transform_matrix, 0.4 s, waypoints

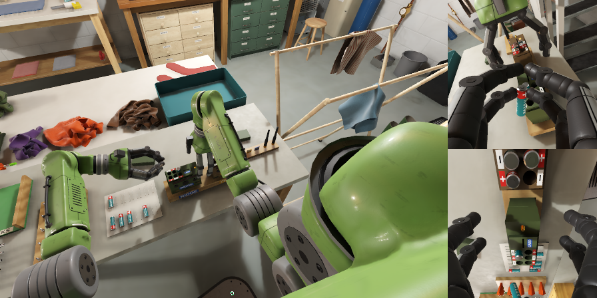R 514 -201 994, 4 20 -98, -98 17 0, 100, tips 18 -58 147, 18 58 147, -18 58 146, -18 -58 146. L 538 -76 1055, -22 -90 -39, -89 35 -30, 0, tips 18 9 144, 18 -6 144, -18 -13 146, -18 13 146. Base. Camera 97 -42 1622, 52 -34 -78, -54 -84 0
right matrix: -0.169 -0.985 0.036 0.514 -0.963 0.173 0.205 -0.201 -0.208 -0.001 -0.978 0.994; gripper: 0.100; thumb: 0.018 -0.058 0.147; index: 0.018 0.058 0.147; middle: -0.018 0.058 0.146; ring: -0.018 -0.058 0.146
left matrix: -0.404 -0.889 -0.217 0.538 -0.279 0.346 -0.896 -0.076 0.871 -0.301 -0.388 1.055; gripper: 0.000; thumb: 0.018 0.009 0.144; index: 0.018 -0.006 0.144; middle: -0.018 -0.013 0.146; ring: -0.018 0.013 0.146
base: 0.000 0.000 0.000

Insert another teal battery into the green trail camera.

right matrix: -0.169 -0.985 0.037 0.515 -0.963 0.173 0.205 -0.201 -0.208 -0.001 -0.978 0.994; middle: -0.018 0.058 0.147
left matrix: -0.083 -0.997 0.008 0.522 -0.107 0.001 -0.994 -0.103 0.991 -0.083 -0.107 1.050; middle: -0.018 -0.006 0.144; ring: -0.018 0.006 0.144
